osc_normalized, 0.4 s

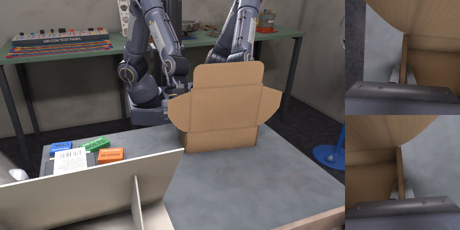R 508 -93 22, 48 -2 -88, -5 -100 0, 9. L 522 126 26, 51 -3 -86, -5 -100 0, 13. Base. Camera 1225 -286 495, -86 19 -47, 22 97 -1

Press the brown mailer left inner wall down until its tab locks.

[-0.004, 0.000, 0.000, 0.000, 0.000, 0.000, 0.42, -0.012, 0.004, 0.005, 0.000, 0.000, 0.000, 0.43, 0.000, 0.000, 0.000]
